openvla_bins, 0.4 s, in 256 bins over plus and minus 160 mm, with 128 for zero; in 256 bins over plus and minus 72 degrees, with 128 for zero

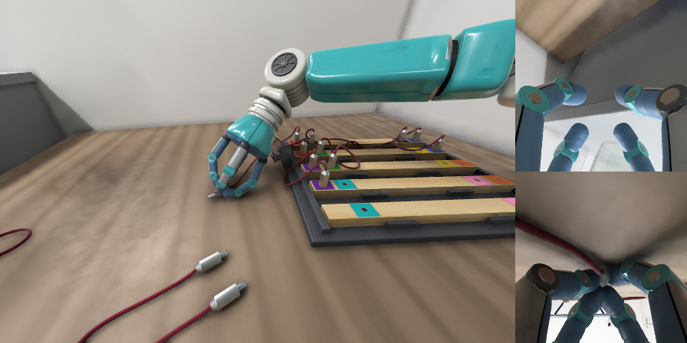R -61 25 308, -54 84 -2, 7 2 -100, 2, tips 0 -10 120, 14 0 122, 0 5 116, -3 0 116. L -479 -153 225, -26 44 86, 21 90 -39, 34, tips 0 24 123, 24 0 123, 0 -24 123, -24 0 123. Base. Head -3 32. Camera 200, 0 -85 -52

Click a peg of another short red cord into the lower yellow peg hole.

133 83 116 132 130 125 0 128 128 128 128 128 128 128 128 128 128 128 128 128 128 128 128 128 128 70 128 128 128 128 128 128 128 128 128 128 128 128 128 128 128 128 128
